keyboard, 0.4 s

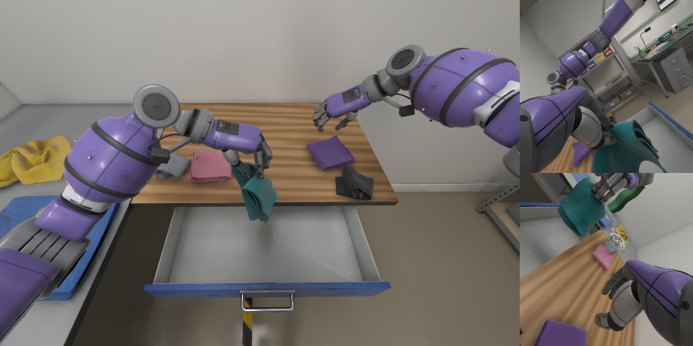R 207 380 498, -3 94 34, -100 -1 -6, 35, tips 15 22 124, 21 72 125, 4 72 125, -12 72 122. L -4 342 291, 35 94 -1, -94 35 0, 4, tips 15 -32 125, 22 -51 126, 3 -52 126, -13 -47 122. Base. Head 0 50. Camera 1379, 0 77 64, 100 0 0

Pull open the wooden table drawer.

R> d11 r7 w10 i4 q5 L> d65 f31 s26 j2 x4
